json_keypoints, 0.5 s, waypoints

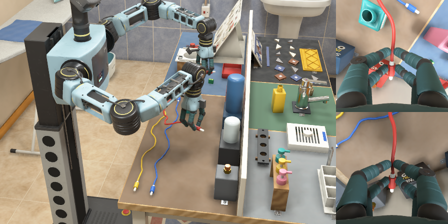R 497 -149 174, 0 0 -100, 45 89 0, 2, tips 18 -8 128, 19 10 129, -19 13 130, -19 -11 130. L 499 301 174, 0 0 -100, -44 90 0, 3, tips 19 10 130, 19 -9 130, -19 -14 131, -19 12 130. Base. Camera 650 -1605 1136, -14 84 -53, 99 16 0
{"right": {"points": [497.0, -148.6, 293.9, 492.2, -158.4, 173.9, 502.0, -138.9, 173.9], "thumb": [18.5, -8.5, 128.4], "index": [18.6, 9.5, 128.6], "middle": [-18.6, 12.6, 129.9], "ring": [-18.6, -11.5, 129.8]}, "left": {"points": [499.4, 301.7, 294.2, 494.3, 311.6, 174.1, 504.4, 290.9, 174.2], "thumb": [18.7, 10.0, 130.3], "index": [18.6, -9.3, 130.0], "middle": [-18.6, -13.5, 130.7], "ring": [-18.6, 11.9, 130.4]}, "base": [0.0, 0.0, 0.000]}

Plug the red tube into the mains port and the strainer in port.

{"right": {"points": [498.9, -89.0, 230.1, 498.3, -98.1, 110.0, 499.7, -78.1, 110.2], "thumb": [18.5, 24.1, 101.8], "index": [18.6, -35.8, 81.8], "middle": [-18.6, -36.5, 79.3], "ring": [-18.6, 36.2, 79.5]}, "left": {"points": [505.5, 303.0, 234.6, 504.9, 312.8, 114.6, 506.0, 292.8, 114.6], "thumb": [18.7, -8.2, 120.3], "index": [18.6, 18.7, 113.0], "middle": [-18.6, 16.4, 113.8], "ring": [-18.6, -17.1, 113.4]}, "base": [-0.2, 0.1, 0.000]}
